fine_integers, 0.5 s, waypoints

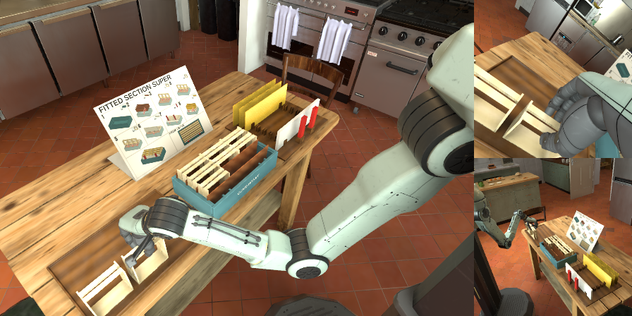R 317 532 123, 2 1 -100, 86 52 2, 28, tips 19 31 149, 31 78 150, 8 79 150, -13 49 74. Base. Camera -170 447 871, 68 -25 -69, -32 -95 2
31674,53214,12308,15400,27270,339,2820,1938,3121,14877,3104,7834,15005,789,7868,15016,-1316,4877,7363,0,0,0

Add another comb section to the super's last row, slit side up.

31795,53090,17454,15399,27270,341,1438,1956,3782,14756,3023,7539,14950,778,7526,14907,-1316,4927,7075,0,-2,-4
